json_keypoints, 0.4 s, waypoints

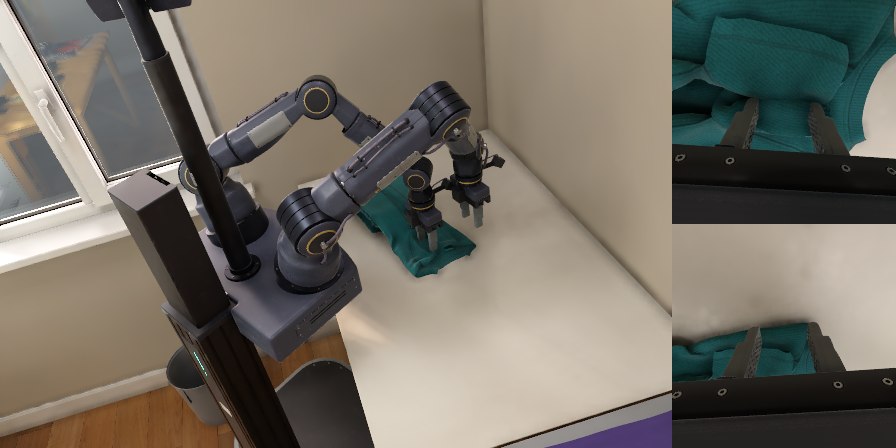R 526 -252 72, 0 0 -100, -33 -94 0, 46. L 428 -173 28, 0 0 -100, -32 -95 0, 50. Base. Camera -436 -996 1048, 46 65 -60, 70 -68 -20
{"right": {"points": [526.6, -251.8, 192.4, 537.3, -221.1, 72.3, 515.7, -283.2, 72.5]}, "left": {"points": [428.2, -173.2, 147.6, 416.5, -205.6, 27.5, 438.9, -139.6, 27.8]}, "base": [0.0, 0.0, 0.000]}

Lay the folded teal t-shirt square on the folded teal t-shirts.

{"right": {"points": [525.9, -252.6, 192.3, 536.5, -222.0, 72.2, 515.0, -284.1, 72.4]}, "left": {"points": [428.8, -172.9, 140.1, 417.3, -205.5, 20.0, 439.7, -139.4, 20.2]}}
